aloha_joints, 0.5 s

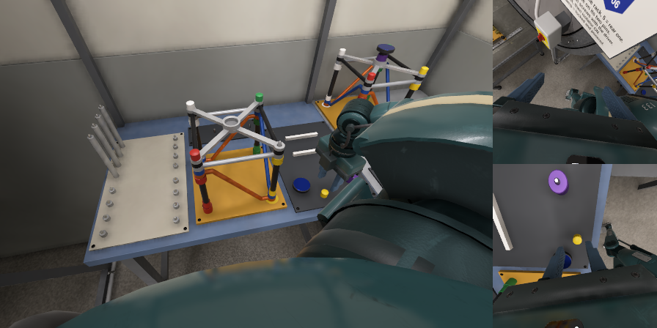R joints 91 112 -118 123 -107 67 120, 224 -473 63, 1 -1 -100, -97 26 -1, 40. L joints 76 129 8 125 151 -110 41, 107 322 525, 54 -2 -84, 9 -99 8, 110. Torso joints 484. Base. Head -42 48. Camera 88 -53 554, 50 -45 -74, -67 -74 0
[1.322, 2.243, 0.138, 2.183, 2.630, -1.927, 0.718, 1.00, 1.584, 1.948, -2.067, 2.150, -1.865, 1.170, 2.101, 0.36, 0.484, 0.000, 0.000, 0.000, -0.733, 0.838]

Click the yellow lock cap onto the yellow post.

[1.324, 2.242, 0.137, 2.185, 2.630, -1.927, 0.719, 1.00, 1.574, 1.924, -2.120, 2.125, -1.892, 1.111, 2.115, 0.36, 0.485, 0.000, 0.000, 0.000, -0.730, 0.838]
